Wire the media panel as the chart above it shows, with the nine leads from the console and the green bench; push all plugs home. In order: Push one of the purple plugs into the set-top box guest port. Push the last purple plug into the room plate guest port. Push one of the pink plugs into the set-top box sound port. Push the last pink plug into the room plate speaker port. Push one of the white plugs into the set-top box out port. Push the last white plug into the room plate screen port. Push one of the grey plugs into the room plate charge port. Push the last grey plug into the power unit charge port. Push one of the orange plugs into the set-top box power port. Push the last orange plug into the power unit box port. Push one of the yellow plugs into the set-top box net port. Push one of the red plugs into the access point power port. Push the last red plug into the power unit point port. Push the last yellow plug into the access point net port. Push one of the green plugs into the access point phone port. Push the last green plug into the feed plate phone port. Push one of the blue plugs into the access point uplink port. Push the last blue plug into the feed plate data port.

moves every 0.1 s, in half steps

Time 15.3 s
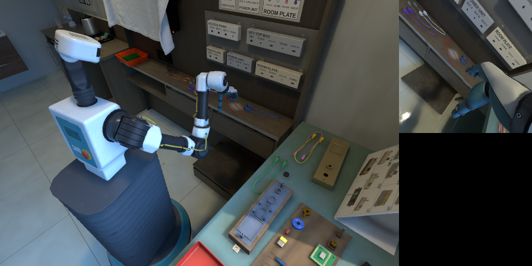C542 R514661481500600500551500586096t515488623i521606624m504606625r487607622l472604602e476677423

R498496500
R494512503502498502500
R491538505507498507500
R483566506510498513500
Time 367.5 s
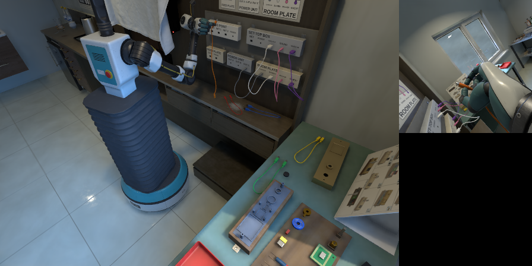C542 R509586550594512467471473408000t518535607i519556607m507545562r490543556l478542551e460657552

hold
hold
hold
hold
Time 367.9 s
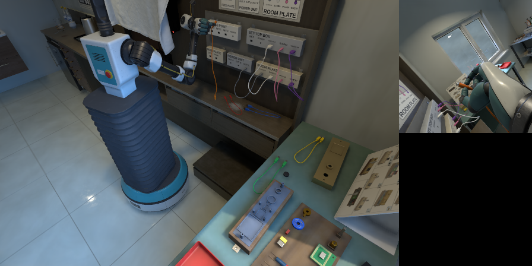C542 R509586550594512467471473408000t517535607i519556607m507545563r490543556l478542551e460657552

hold
hold
hold
hold
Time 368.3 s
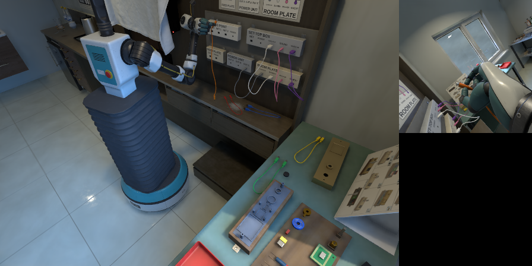C542 R509586550594512467471473408000t517535607i519556607m507545563r490543556l478542551e460657552

hold
hold
hold
hold
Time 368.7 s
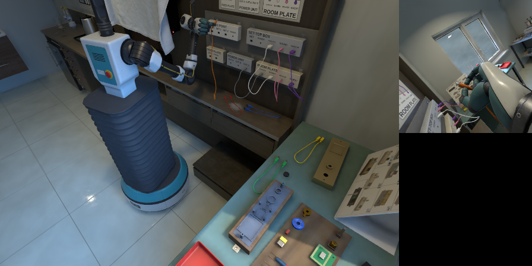C542 R509586550594512467471473408000t517535607i519556607m507545563r490543556l478542551e460657552

hold
hold
hold
hold
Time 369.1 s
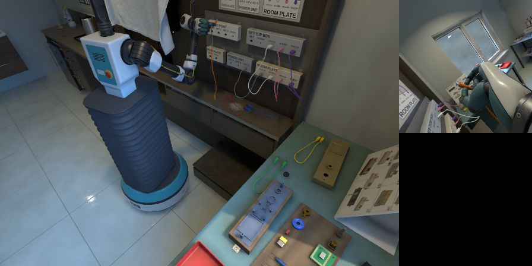C542 R509586550594512467471473408000t517535607i519556607m507545563r490543556l478542551e460657552

hold
hold
R518508496484500504500
R539520491468500506500
R560534483455498509500
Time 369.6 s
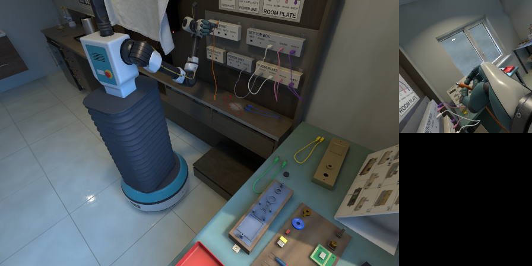C542 R512588550594511466472466410000t517535607i519556607m507545563r490543556l478542551e463659546

R570538480447496512500
R574542477443496515500
R574542477442496517500t502510495i502492496
R574540479442496517500t502512494i502491495
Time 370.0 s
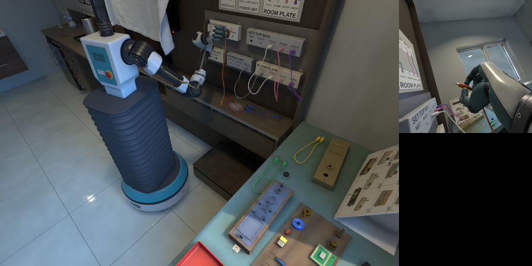C542 R529598545594506465479429433000t517535606i519556607m507545563r490543556l478542551e470663520

R574538479444496517500t502513493i502490494
R576540479444496517500t502514492i501488493
R576540479442496517500t503515491i502486491
R574538481444496517500
